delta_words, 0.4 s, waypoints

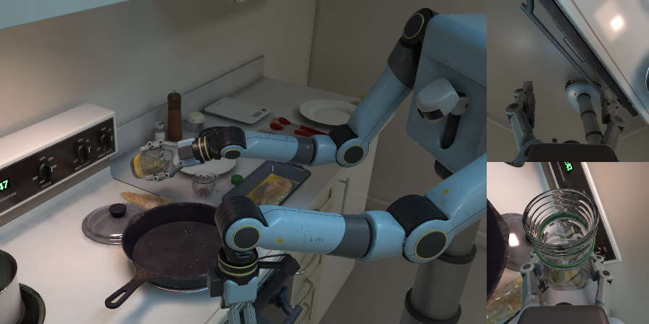R -217 664 1201, -94 33 3, -27 -83 49, 62. L 19 695 666, 0 100 0, -26 0 97, 104. Camera 824, 2 47 88, 100 -5 0

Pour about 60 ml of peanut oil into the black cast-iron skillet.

R right 3 down 3 near 41 tipaway 14 ccw 3 tipleft 7 close 5 L right 0 tipaway 0
